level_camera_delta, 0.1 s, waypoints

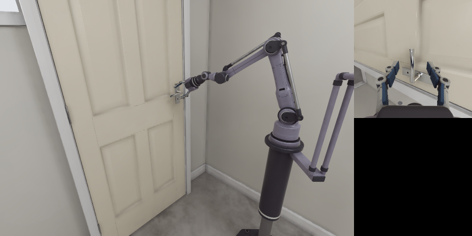R -1 333 1230, -69 52 50, -35 -85 39, 70. Camera 1382, -1 39 92, 100 3 0

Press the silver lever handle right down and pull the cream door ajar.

R490508505500500500490
